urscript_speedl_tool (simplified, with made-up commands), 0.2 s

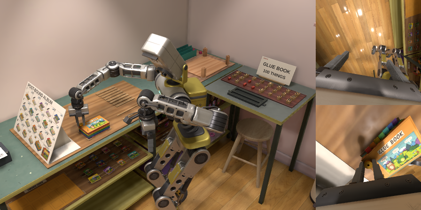R -471 1107 1544, 0 100 0, 98 0 21, 23. L -54 856 1065, 0 100 0, -25 0 97, 110. Base. Camera 1185, -1 54 84, 100 1 0

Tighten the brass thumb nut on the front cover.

right: speedl(in_tool([0.000, 0.000, 0.000, 0.00, -0.01, 1.92]), a=5)
right: rq_move(220)
left: speedl(in_tool([0.000, 0.000, 0.000, 0.00, 0.00, 0.00]), a=5)
left: rq_move(0)
set_base([0.000, 0.000, 0.00])
